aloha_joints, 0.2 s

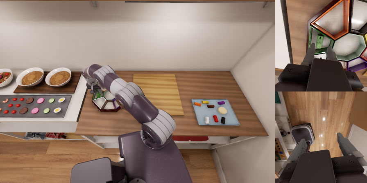R joints 39 27 11 98 0 44 -39, 379 -444 253, 0 0 -100, 0 -100 0, 94. L joints 124 74 7 47 0 50 -47, -251 644 69, -1 1 -100, 98 -22 -1, 36. Torso joints 761. Base. Head 78 56. Camera -47 71 845, 12 55 -83, 98 -21 0
[2.168, 1.299, 0.123, 0.828, -0.004, 0.879, -0.813, 0.38, 0.675, 0.477, 0.189, 1.715, -0.001, 0.761, -0.675, 1.00, 0.761, 0.000, 0.000, 0.000, 1.362, 0.977]

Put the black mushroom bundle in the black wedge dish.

[2.134, 1.139, 0.225, 1.014, 0.000, 0.757, -0.804, 0.38, 0.675, 0.478, 0.189, 1.713, -0.001, 0.762, -0.675, 1.00, 0.761, 0.000, 0.000, 0.000, 1.359, 0.977]
